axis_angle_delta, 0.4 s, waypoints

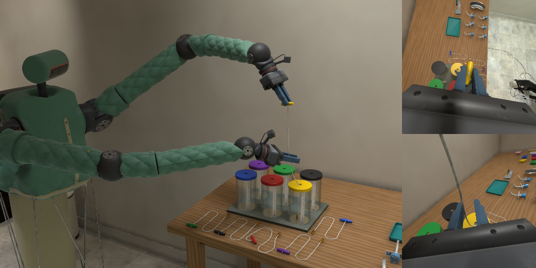R 1010 532 265, 58 76 -29, 79 -61 0, 24. L 986 503 495, 58 5 -81, 9 -100 0, 13. Camera 1930 -906 922, -67 67 -31, 72 70 -4

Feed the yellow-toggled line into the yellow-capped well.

right position: 0.2 0.0 -0.1; rotation: 0.83 -0.46 -0.32 0.1
left position: 0.1 0.1 0.0; gripper: 0.0
